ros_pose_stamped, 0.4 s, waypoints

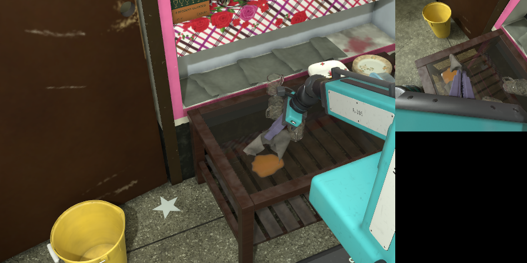R 603 64 561, 29 43 -86, 83 -56 0, 3. Camera -410 655 1707, 69 -22 -69, -37 -93 -7
pose: {position: {x: 0.6035, y: 0.0641, z: 0.5613}, orientation: {x: -0.851, y: -0.452, z: -0.235, w: 0.126}}
gripper: {position: 0.0035}

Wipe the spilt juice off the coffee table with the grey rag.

pose: {position: {x: 0.5998, y: 0.0646, z: 0.5532}, orientation: {x: -0.850, y: -0.453, z: -0.238, w: 0.127}}
gripper: {position: 0.0000}
